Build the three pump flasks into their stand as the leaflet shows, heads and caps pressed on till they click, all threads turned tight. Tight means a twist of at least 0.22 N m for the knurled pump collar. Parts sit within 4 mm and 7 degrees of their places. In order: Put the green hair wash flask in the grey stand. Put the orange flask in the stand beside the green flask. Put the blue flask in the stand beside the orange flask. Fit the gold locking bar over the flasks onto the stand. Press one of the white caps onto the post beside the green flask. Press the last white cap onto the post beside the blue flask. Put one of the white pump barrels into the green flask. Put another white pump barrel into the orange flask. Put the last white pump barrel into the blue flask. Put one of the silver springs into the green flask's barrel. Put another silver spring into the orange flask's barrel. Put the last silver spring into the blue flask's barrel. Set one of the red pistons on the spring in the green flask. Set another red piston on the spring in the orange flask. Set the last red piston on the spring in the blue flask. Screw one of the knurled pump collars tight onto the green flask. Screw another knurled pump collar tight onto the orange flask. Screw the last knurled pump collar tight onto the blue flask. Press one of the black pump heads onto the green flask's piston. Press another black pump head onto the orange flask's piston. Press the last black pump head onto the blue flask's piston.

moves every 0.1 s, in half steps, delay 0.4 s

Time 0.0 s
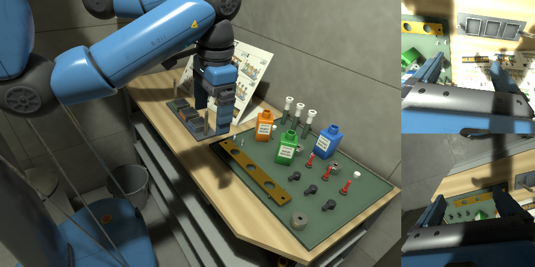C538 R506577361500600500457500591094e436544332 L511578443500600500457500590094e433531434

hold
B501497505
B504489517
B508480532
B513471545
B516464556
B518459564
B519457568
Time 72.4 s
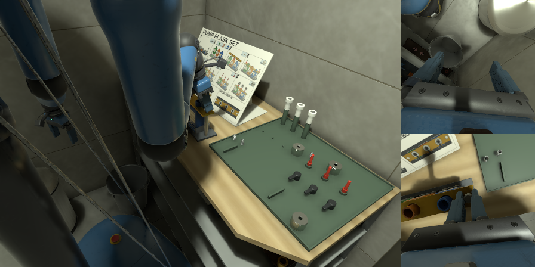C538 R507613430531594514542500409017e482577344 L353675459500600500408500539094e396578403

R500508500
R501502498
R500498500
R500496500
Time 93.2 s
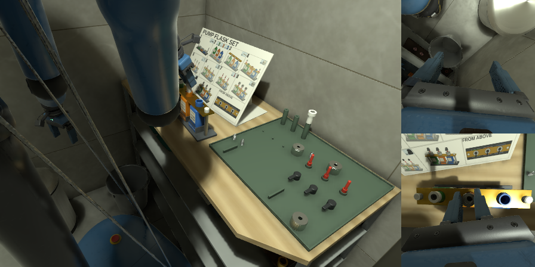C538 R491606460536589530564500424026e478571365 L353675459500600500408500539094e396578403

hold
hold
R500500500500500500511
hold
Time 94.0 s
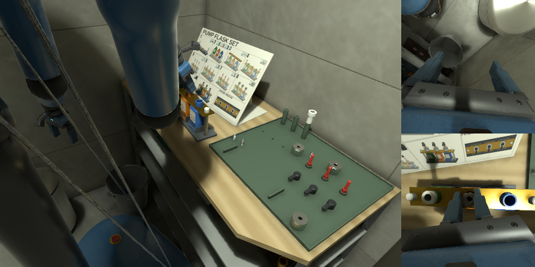C538 R491610460536588530565500424026e478571364 L353675459500600500408500539094e396578403

R503486499
R504462498
R522446494500502500504
R555442485500504500500
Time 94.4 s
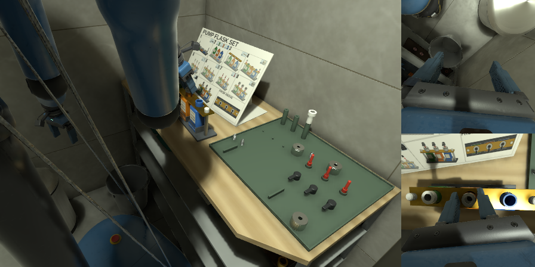C538 R491610460536588530565500424037e478571364 L353675459500600500408500539094e396578403

R585450477500506500500
R606466471500508500500
R618478466500508500500
R621486465499508497500
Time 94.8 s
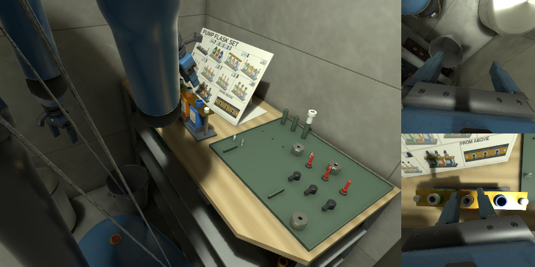C538 R497599458536588530564500423037e479571364 L353675459500600500408500539094e396578403

R621490465499508497500
R620492467501508498500
R615492468500508500500
R604494471500508500500
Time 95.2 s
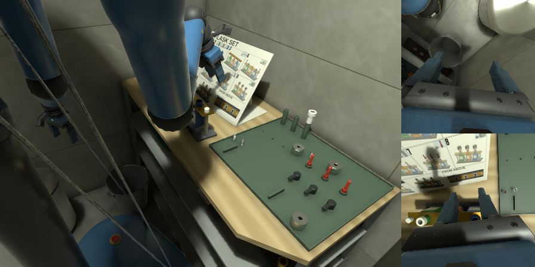C538 R522594451538588528559500419041e487572362 L353675459500600500408500539094e396578403

R585498477501508498500
R561502482
R561510482499504497500
R579520478499506497500
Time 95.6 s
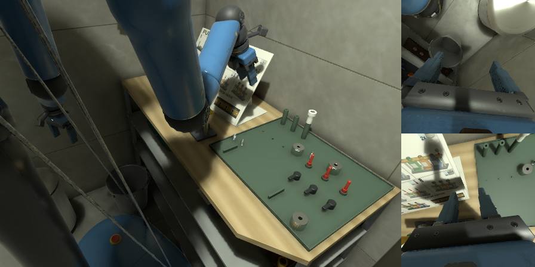C538 R547592444539588526554501416041e495571362 L353675459500600500408500539094e396578403

R596530472500508500500
R610534468500508500500
R615536468501508498500
R613536467501508498500
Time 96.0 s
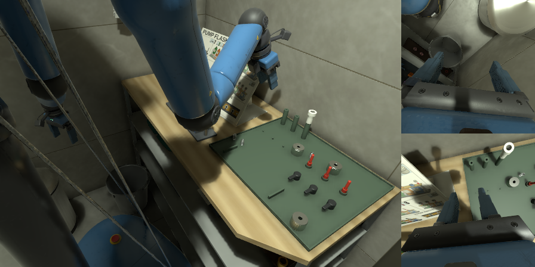C538 R563595440541588524550500414041e500570362 L353675459500600500408500539094e396578403

R596530472501506498500
R572520479501506498500
R545512486
hold
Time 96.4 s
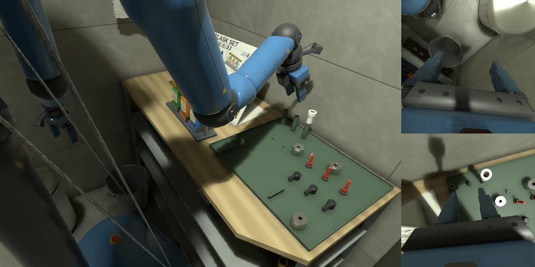C538 R588603433542588521545500411041e511566362 L353675459500600500408500539094e396578403

hold
hold
hold
R500500500
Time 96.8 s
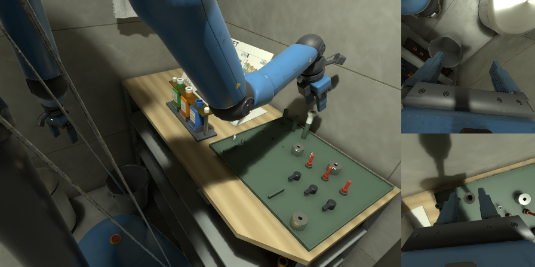C538 R599606430543588521543500410041e516564363 L353675459500600500408500539094e396578403

R500502500
R500512500
R500524500
R500528500
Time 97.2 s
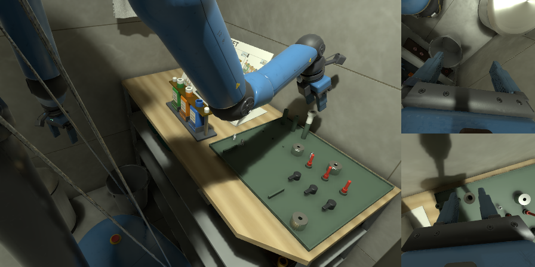C538 R599606430544588521543500410041e516564363 L353675459500600500408500539094e396578403

R500526500
R500518500
R500510500
hold
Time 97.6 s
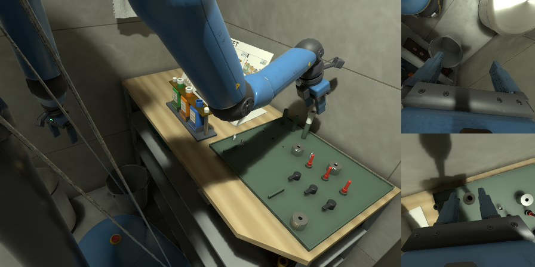C538 R599611430543588521543500410041e516564363 L353675459500600500408500539094e396578403

hold
R500498500500500500474
R500500500
hold
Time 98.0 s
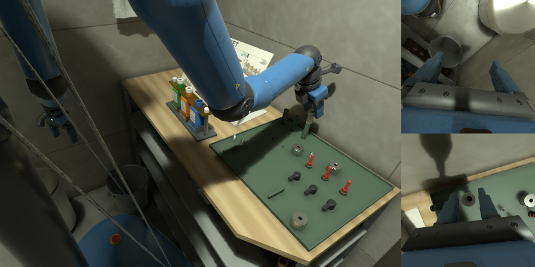C538 R599614430543588521543500410041e516564363 L353675459500600500408500539094e396578403

hold
hold
hold
hold
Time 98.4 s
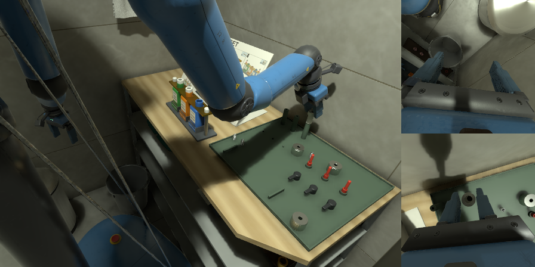C538 R599614430543588521543500410027e516564363 L353675459500600500408500539094e396578403

hold
R500474500
R500444500
R498416499
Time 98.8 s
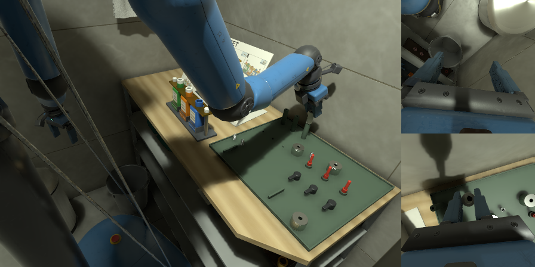C538 R599614430543588521543500410026e516564363 L353675459500600500408500539094e396578403

R496402500
R474414501499496502500
R445436503499492502500
R413458508500488500500
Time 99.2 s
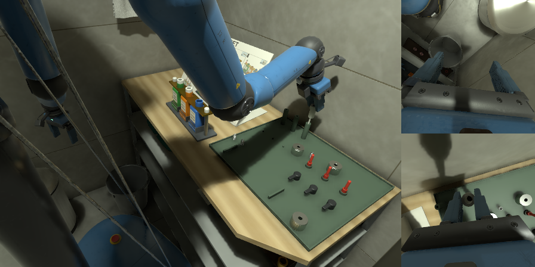C538 R599603430544588521543500410026e516564363 L353675459500600500408500539094e396578403

R387474509500484500500
R373482509500480500500
R372484508499480502500
R373484509499482502500
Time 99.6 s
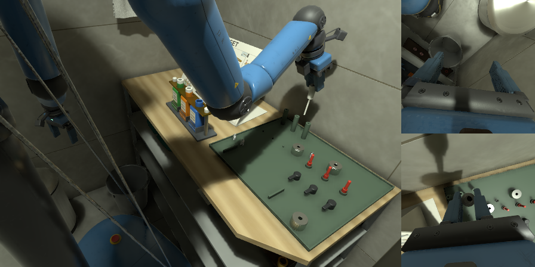C538 R588587431542588523548500412026e512566363 L353675459500600500408500539094e396578403

R373484509499482502500
R372484510499480502500
R372484510499480502500
R371484509500482500500
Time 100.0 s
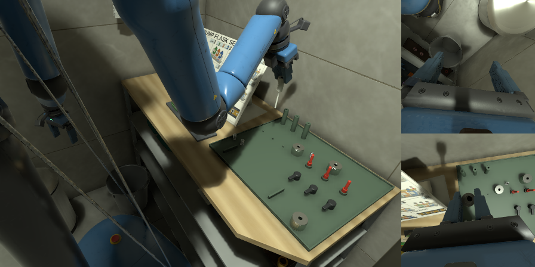C538 R560583433539587529560500420026e499571358 L353675459500600500408500539094e396578403

R372484508500482500500
R373484509499480502500
R378486509499480502500
R397492508499484502500
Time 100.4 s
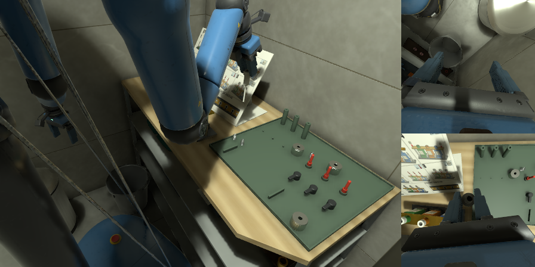C538 R532579435535587534571500429026e489574353 L353675459500600500408500539094e396578403

R421500506499488502500
R445514503499492502500
R464526503500494500500
R483520502
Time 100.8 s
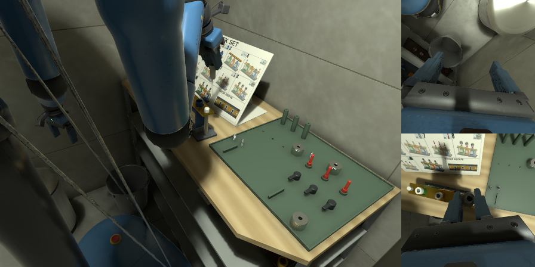C538 R506576436530587538579500439026e483575352 L353675459500600500408500539094e396578403

hold
hold
hold
R509504512
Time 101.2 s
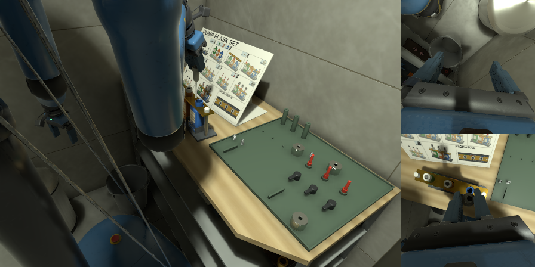C538 R497580437528588540582500443026e481576350 L353675459500600500408500539094e396578403

R517510523499500502500
R517518523
R511522520
R507530511
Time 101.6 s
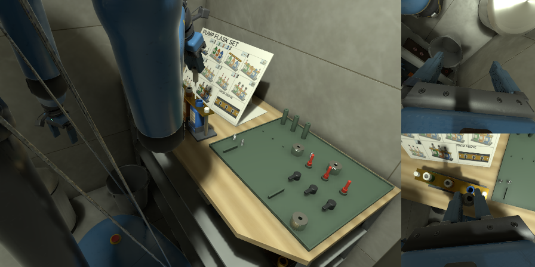C538 R498580438528588540582500443026e481576350 L353675459500600500408500539094e396578403

R502538501
R499542497
R498544499
R500544500
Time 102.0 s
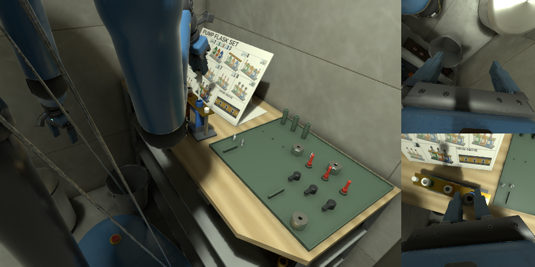C538 R501585443527588539582500443026e482575351 L353675459500600500408500539094e396578403

R500540500
R500532500
R500522500
R500516500
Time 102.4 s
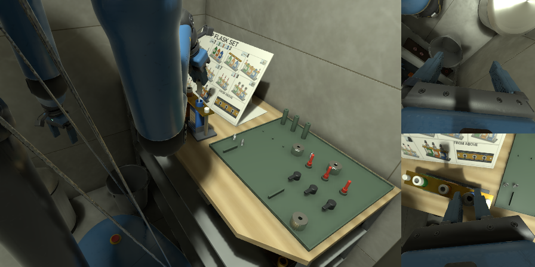C538 R501595442527588539582500443026e482576347 L353675459500600500408500539094e396578403

R498516499
R498526499
R501536498
R501534498
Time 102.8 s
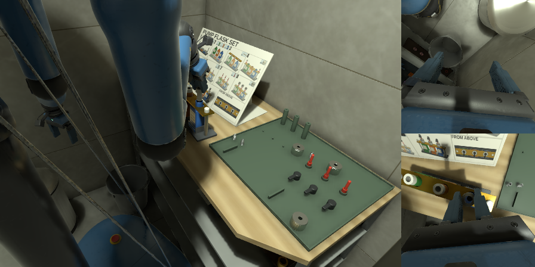C538 R501601442527588539582500443026e482577344 L353675459500600500408500539094e396578403

R500526500
R500514500
hold
R500500500
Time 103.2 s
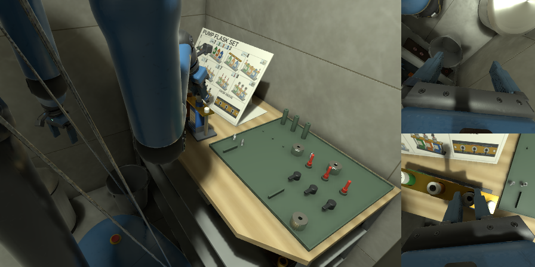C538 R501608442527588539582500443026e481577342 L353675459500600500408500539094e396578403

hold
R500500500500500500511
hold
hold
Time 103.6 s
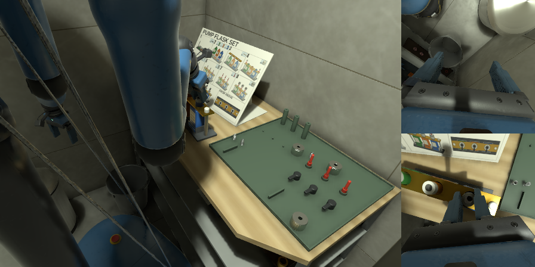C538 R501610442527588539582500443026e481577342 L353675459500600500408500539094e396578403

hold
R500496500
R500478500
R501458498500500500489
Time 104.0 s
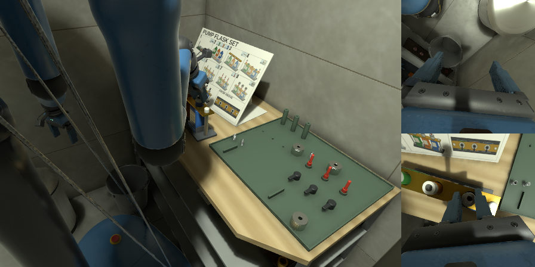C538 R501610442527588539582500443037e481577342 L353675459500600500408500539094e396578403

R510450494497502501500
R523452488494506503500
R541480480492510507500
R558510471488514509500
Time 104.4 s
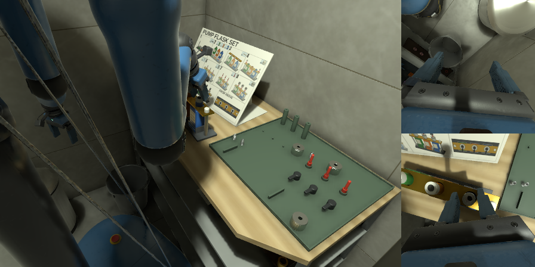C538 R501605442527588539582500443037e481577343 L353675459500600500408500539094e396578403

R568536465487516511500
R572552463486516513500
R569568463486516513500
R562578468488514509500
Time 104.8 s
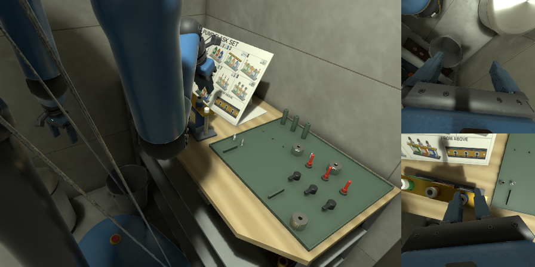C538 R509601438525592532578500437026e483576346 L353675459500600500408500539094e396578403

R553584471491512508500
R546584476491512508500
R534566480494510506500
R524544486495506504500
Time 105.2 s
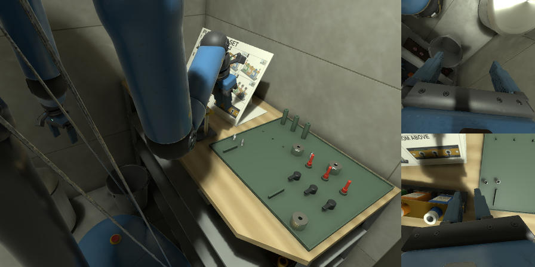C538 R525615430519596519570500429026e487576345 L353675459500600500408500539094e396578403

R511522493
hold
R500500500
hold
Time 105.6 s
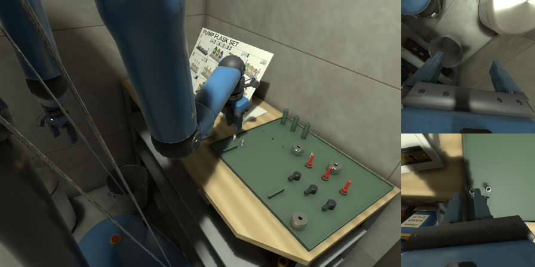C538 R533630426515598513565500424026e489576346 L353675459500600500408500539094e396578403

R500500500
R498510499
R498522499
R499526497
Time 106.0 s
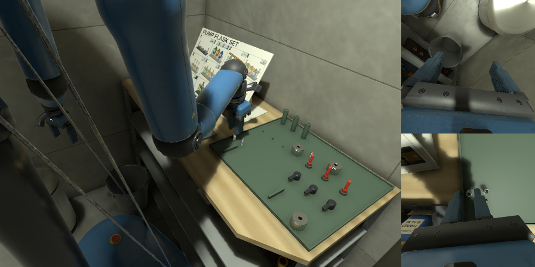C538 R533631425515598512565500424026e489576346 L353675459500600500408500539094e396578403

R500526500
R500518500
R500508500
hold
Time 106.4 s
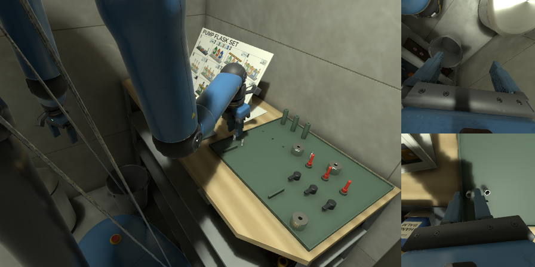C538 R533635425515598512565500424026e489576346 L353675459500600500408500539094e396578403

hold
R500500500500500500482
hold
hold
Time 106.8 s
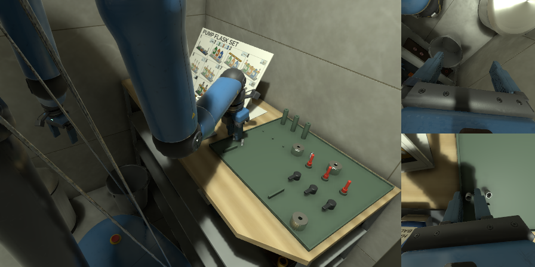C538 R533638425515598512565500424026e489576346 L353675459500600500408500539094e396578403

hold
hold
hold
hold
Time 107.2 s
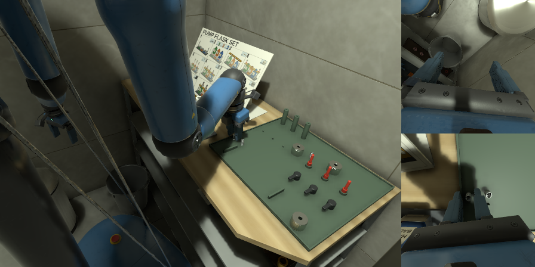C538 R533638425515598512565500424026e489576346 L353675459500600500408500539094e396578403

hold
R500500500500500500497
R500500500500500500497
R500500500500500500497
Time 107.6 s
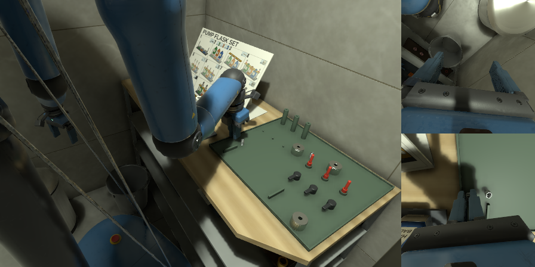C538 R533638425515598512565500424011e489576346 L353675459500600500408500539094e396578403

hold
hold
R499476502
R495452504
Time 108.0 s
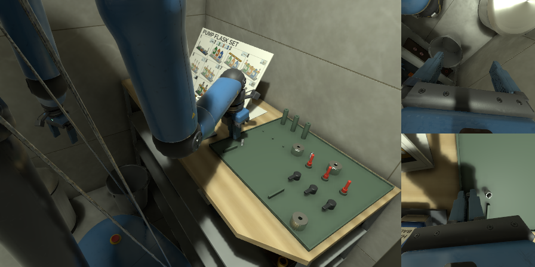C538 R533638425515598512565500424011e489576346 L353675459500600500408500539094e396578403

R483428513
R469414526
R456412542
R445418552
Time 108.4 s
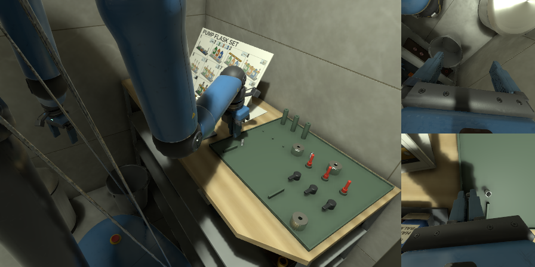C538 R532633426515598513565500424011e489576346 L353675459500600500408500539094e396578403

R439424559
R436428560
R438440557
R439456555
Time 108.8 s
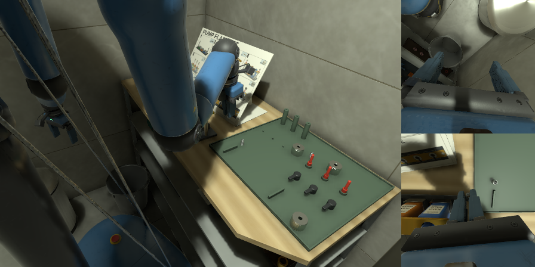C538 R523614434515598513565500424011e489574353 L353675459500600500408500539094e396578403

R437474558
R431490564
R423498571502500501500
R419500574
